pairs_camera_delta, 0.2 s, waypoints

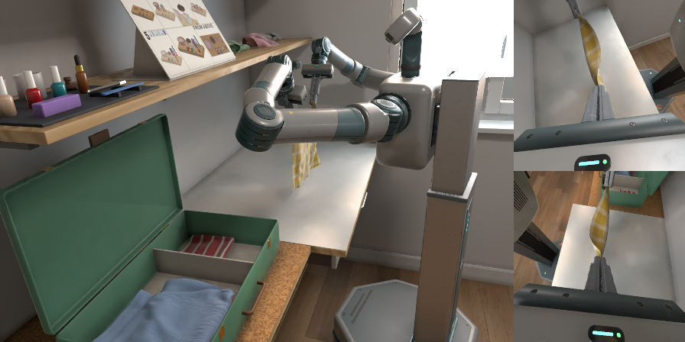R 238 -294 1680, -17 97 -19, -93 -9 37, 2. L 139 -191 1454, 28 53 80, 86 23 -45, 2. Base. Camera 738, -7 -92 -38

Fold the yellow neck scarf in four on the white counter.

R: position x=+0 y=+1 z=+0 grip=-1 | L: position x=+0 y=+0 z=+0 grip=-2 | base forward=+0 left=+0 turn_left=+0.0
